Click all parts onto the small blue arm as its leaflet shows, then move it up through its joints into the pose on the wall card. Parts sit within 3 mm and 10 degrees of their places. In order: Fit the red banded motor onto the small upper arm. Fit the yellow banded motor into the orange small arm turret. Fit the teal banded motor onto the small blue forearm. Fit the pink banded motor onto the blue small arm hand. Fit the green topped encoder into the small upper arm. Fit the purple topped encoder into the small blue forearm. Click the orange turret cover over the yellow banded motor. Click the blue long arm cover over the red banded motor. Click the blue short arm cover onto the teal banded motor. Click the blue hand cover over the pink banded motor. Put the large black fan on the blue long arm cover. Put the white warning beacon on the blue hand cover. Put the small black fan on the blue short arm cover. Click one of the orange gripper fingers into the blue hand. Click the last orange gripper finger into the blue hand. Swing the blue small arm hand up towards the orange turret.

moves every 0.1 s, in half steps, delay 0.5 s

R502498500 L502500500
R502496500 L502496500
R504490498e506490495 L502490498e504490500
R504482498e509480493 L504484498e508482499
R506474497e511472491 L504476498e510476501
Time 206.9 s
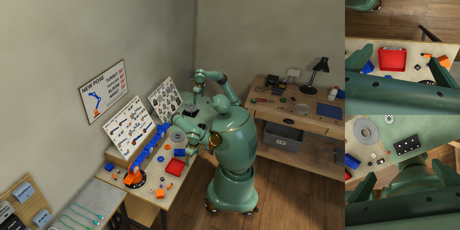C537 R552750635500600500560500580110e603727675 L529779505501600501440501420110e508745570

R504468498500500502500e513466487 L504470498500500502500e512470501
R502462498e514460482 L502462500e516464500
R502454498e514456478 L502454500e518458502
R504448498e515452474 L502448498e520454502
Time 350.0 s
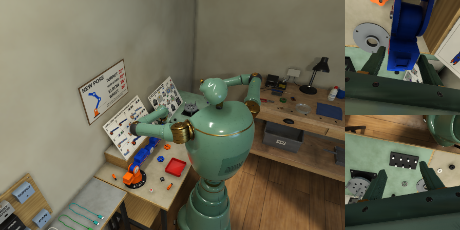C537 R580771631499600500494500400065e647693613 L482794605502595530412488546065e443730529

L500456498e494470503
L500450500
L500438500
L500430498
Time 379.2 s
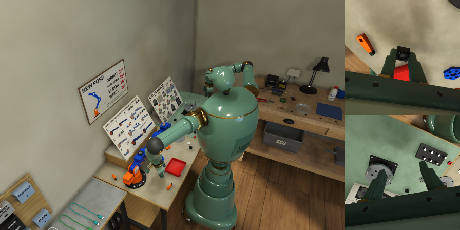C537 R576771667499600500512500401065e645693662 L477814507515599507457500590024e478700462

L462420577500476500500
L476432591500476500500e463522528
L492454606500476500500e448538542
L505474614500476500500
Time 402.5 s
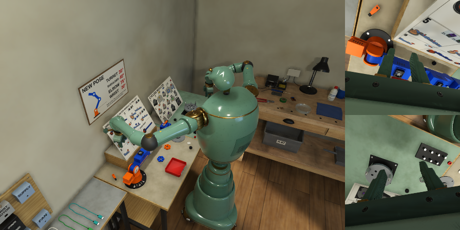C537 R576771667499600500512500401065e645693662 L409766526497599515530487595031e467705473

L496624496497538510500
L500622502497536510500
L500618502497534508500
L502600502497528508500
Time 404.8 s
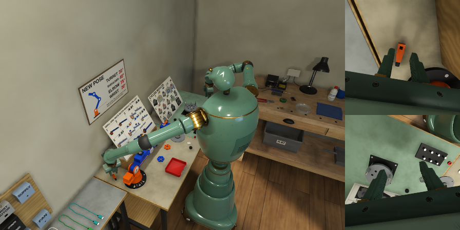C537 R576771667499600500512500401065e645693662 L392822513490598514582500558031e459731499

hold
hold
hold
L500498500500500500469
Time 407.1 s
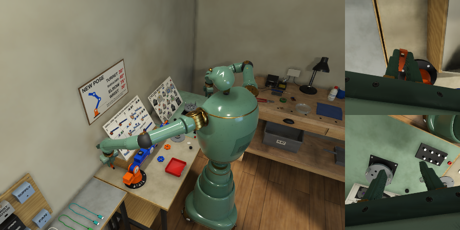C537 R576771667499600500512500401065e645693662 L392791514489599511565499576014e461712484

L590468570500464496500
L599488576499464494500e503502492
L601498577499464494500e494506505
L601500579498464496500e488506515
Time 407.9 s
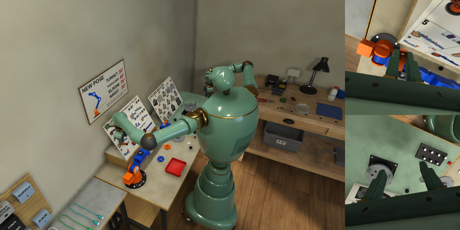C537 R576771667499600500512500401065e645693662 L418762534490599503517499599014e467706474

L590500589500464498500e463512581
L585500593498464498500e462514597
L581498598498464500500e466514612
L580500600498464502500
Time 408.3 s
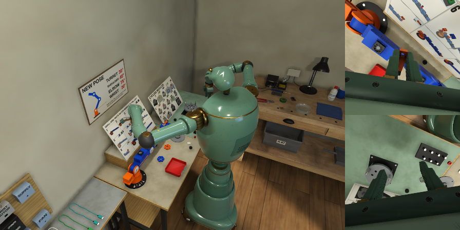C537 R576771667499600500512500401065e645693662 L439762551490599498490501599014e462708482

L575500598498466502500
L573500598498466502500
L574498600498464502500
L574500600500464502500
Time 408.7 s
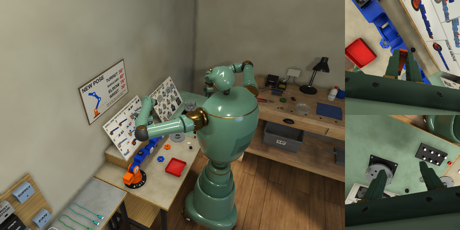C537 R576771667499600500512500401065e645693662 L458762571491599495463502593014e455711502

L571508599500466504500e532508621
L566530591500466504500e538512608
L559552580500466504500e542528590
L538580550500466504500e534542557
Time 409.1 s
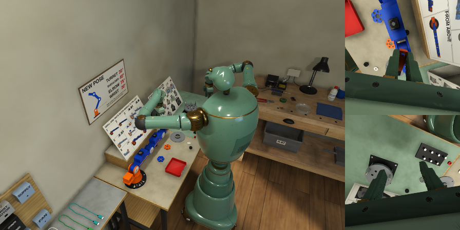C537 R576771667499600500512500401065e645693662 L475763593492599490440503580014e454714531

L514596521500470504500e523552522
L502586502500476504500
L500562496502484502500
L498532498502492502500
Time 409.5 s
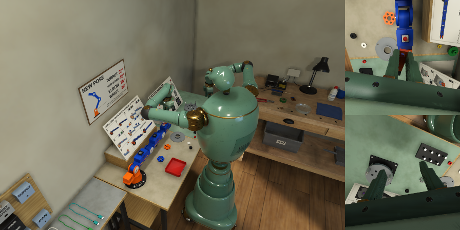C537 R576771667499600500512500401065e645693662 L489769612493599486421503561014e462718555

hold
L500500498500500500500
hold
hold
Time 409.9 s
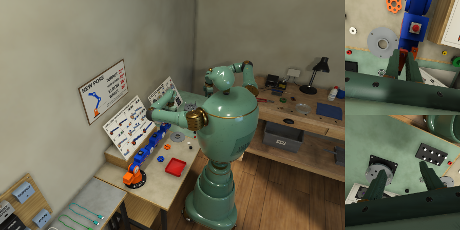C537 R576771667499600500512500401065e645693662 L491786615493598484411501545014e466727558

hold
hold
L500498498
hold
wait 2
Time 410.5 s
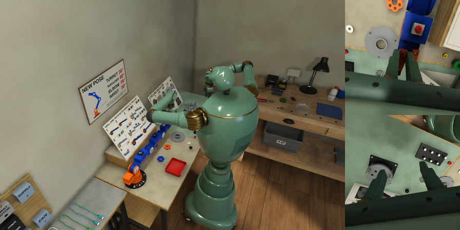C537 R576771667499600500512500401065e645693662 L491787615493598484410500544014e466728558

L502510500502500498500
L504518500
L502518498502498498500
L500512500
L500508500502500500500
L502508500
L502508500
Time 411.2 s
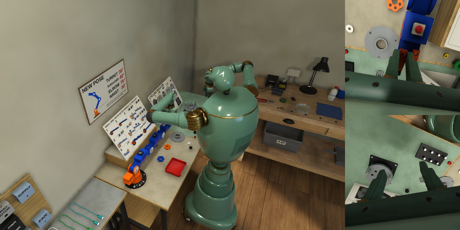C537 R576771667499600500512500401065e645693662 L492789615494599485410501544014e466730557

L500508500
L500506500
L500506500
L502508500
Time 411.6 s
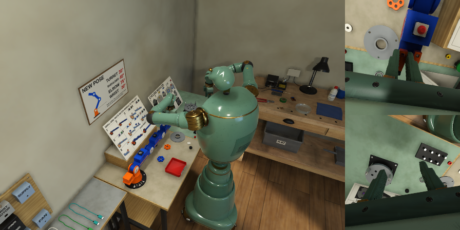C537 R576771667499600500512500401065e645693662 L492792615494599486410501544014e467731557

L502510498
L500512498
L500514498
L502510500
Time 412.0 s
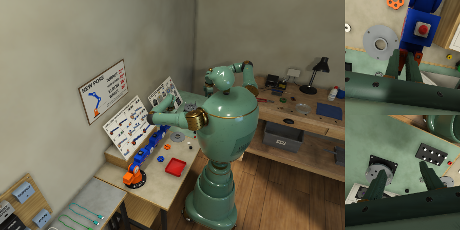C537 R576771667499600500512500401065e645693662 L492793615494599486410501544014e467732557

hold
L502506498
L500502498
hold
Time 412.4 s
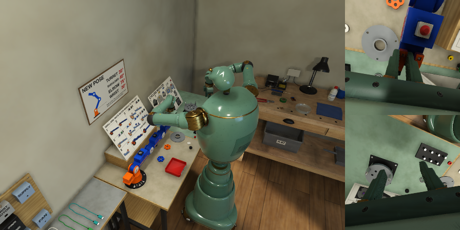C537 R576771667499600500512500401065e645693662 L491796615494599486410501544014e467734557

hold
L500502500498500500515
L500502500498500500508
hold
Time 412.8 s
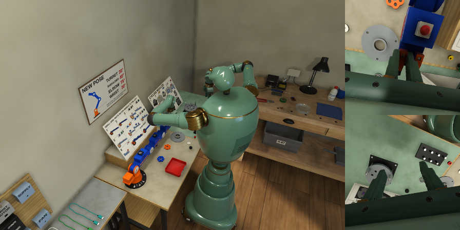C537 R576771667499600500512500401065e645693662 L492796615494599486410501544014e467734556

hold
hold
hold
hold
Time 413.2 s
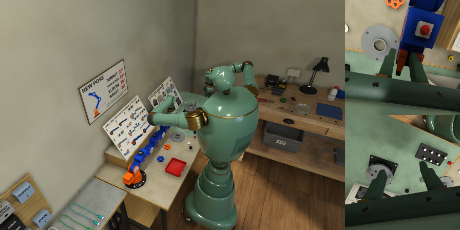C537 R576771667499600500512500401065e645693662 L492796615494599485410501544029e468734557

hold
L502496498
L502480500
L503462506
L507448525
L511442543
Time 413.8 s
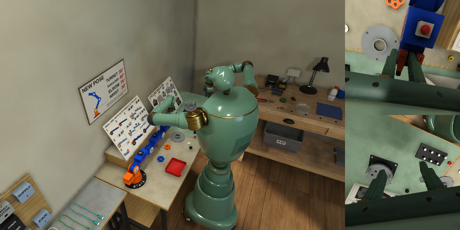C537 R576771667499600500512500401065e645693662 L491796615494599485410501544022e468734557

L511450545
L510462537
L506478521
hold
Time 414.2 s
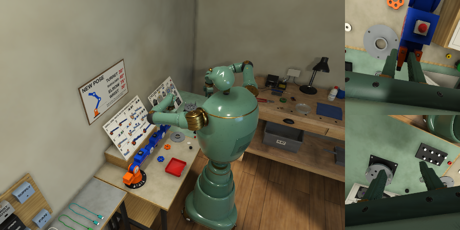C537 R576771667499600500512500401065e645693662 L492789617494599485410501544022e468730559

hold
hold
B499499499
B494495497
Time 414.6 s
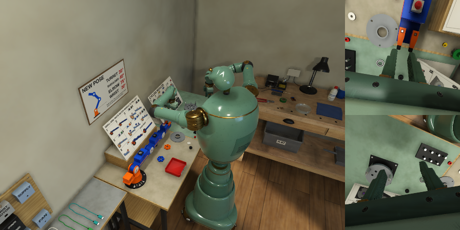C537 R576771667499600500512500401065e645693662 L495781625494599485410501544022e471724566

B486491494
B479487490
B473483487
B468479485
B463477483
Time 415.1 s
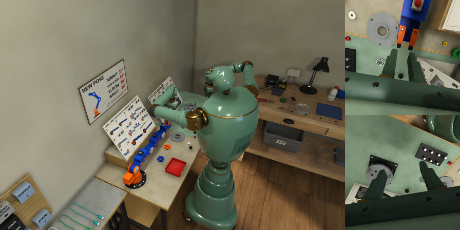C537 R577771667499600500512500401065e647693662 L495781626494599485410501544022e472724567

B459475481
B457473480
B456472479
B457472479
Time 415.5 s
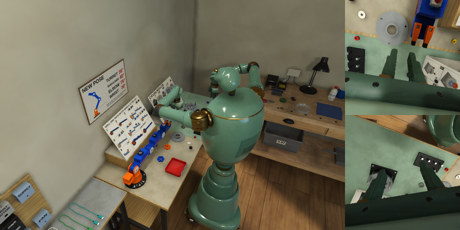C537 R592771663499600500509500400065e664693654 L509781624494599485412501547022e485724565

B458473480
B461475482
B465478484
B470481486
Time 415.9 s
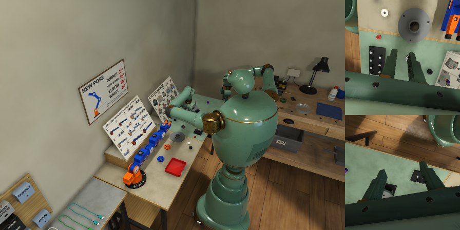C537 R618771654499600500503500400065e690693640 L533781619493599486415501552022e507724562

B476485489
B483489492
B490493495
hold
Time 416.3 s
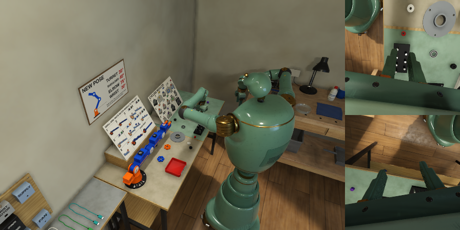C537 R644771643499600500497500400065e713693627 L556780614492599486418501557022e526724559

hold
hold
hold
hold
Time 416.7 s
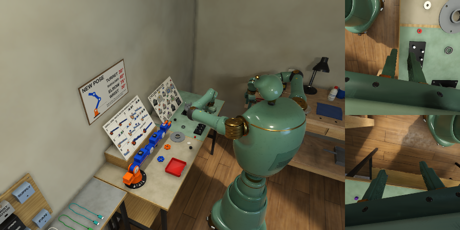C537 R657771637499600500494500400065e724693620 L569780610491599487420501560022e535724557

hold
Le496480502
Le494466503
L500498498500500500540e496462504
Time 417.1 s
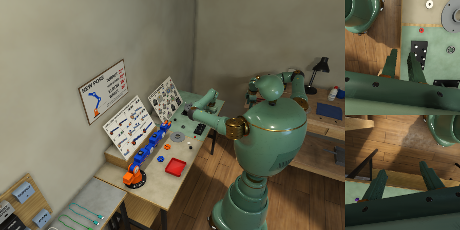C537 R657771637499600500494500400065e724693619 L569781610492599487420501560022e535724557

L496500498503506494540e489478495
L490504499508516485526
L482508498515528474500
L476510499520538466500
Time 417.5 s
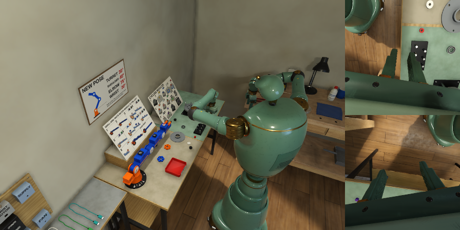C537 R657771637499600500494500400065e724693619 L569781610491599487420501560022e535720557

L474512499528540459500
L474512499535538454500
L472512499541532453500
L468510502545526453500
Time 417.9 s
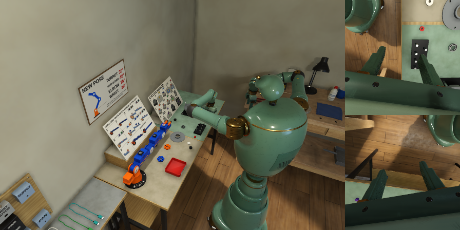C537 R657771637499600500494500400065e724693619 L568781611498600491425504566066e530719552

L466508502551516454500
L464506504557504455500
L460504506560490461500
L455502507559478469500
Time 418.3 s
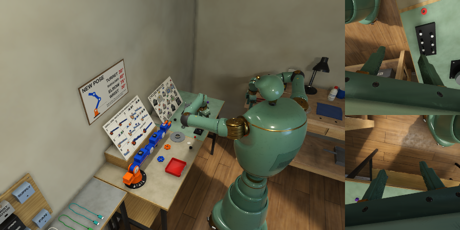C537 R657771637499600500494500400065e724693619 L562784611528595510449506586066e519728535

L450504506558468477500
L446504506557460484500
L442506506552452494500e532556424
L442508504545444503500e541556433
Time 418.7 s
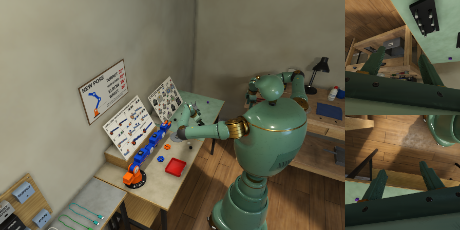C537 R657771637499600500494500400065e724693619 L554785611558571540456485589066e516740515

L442510502536438512500
L441510498526436519500
L443510498521436526500
L443510496515436528500e510512501
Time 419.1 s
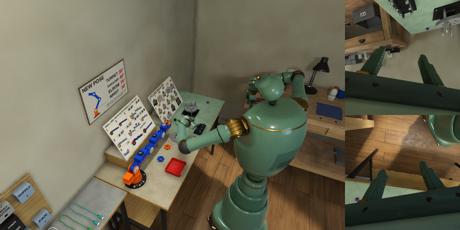C537 R657771637499600500494500400065e724693619 L542786613551538577434460563066e521751498

L445512494508438533500e516520514
L449516492496440539500
L453516493488440540500
L455516495484442540500
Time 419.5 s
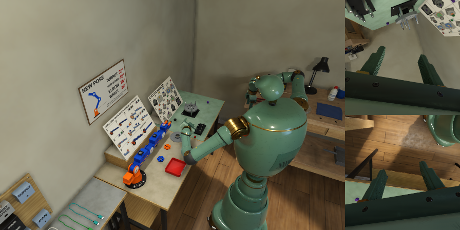C537 R657771637499600500494500400065e724693619 L528788613507521598422440519066e526758490

L457516497481446542500
L464516498473450543500
L470518499468454542500
L476516503470458538500
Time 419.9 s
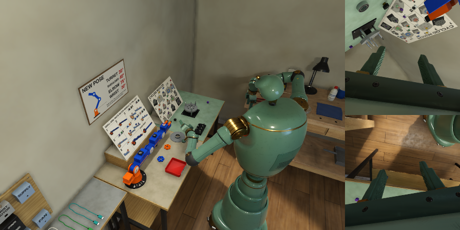C537 R657771637499600500494500400065e724693619 L516791611460513591441421485066e532764494

L482512502475464531500
L488510503481472524500e530506555
L494506503488484515500e516500538
hold
